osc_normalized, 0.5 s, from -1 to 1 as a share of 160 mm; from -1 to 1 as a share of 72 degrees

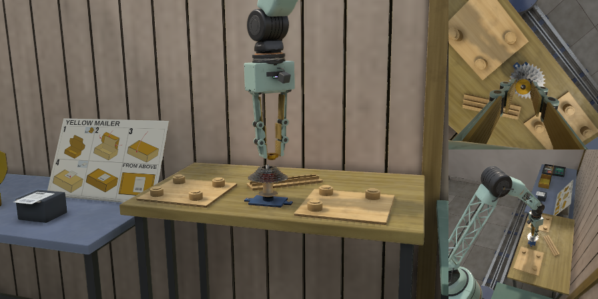R 641 -441 160, -1 0 -100, 74 67 -1, 38. Base. Camera 228 912 463, 37 -90 -21, -93 -37 -4

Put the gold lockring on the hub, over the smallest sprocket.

[0.054, 0.038, -0.061, 0.000, 0.001, 0.041, 0.68, 0.000, 0.000, 0.000]
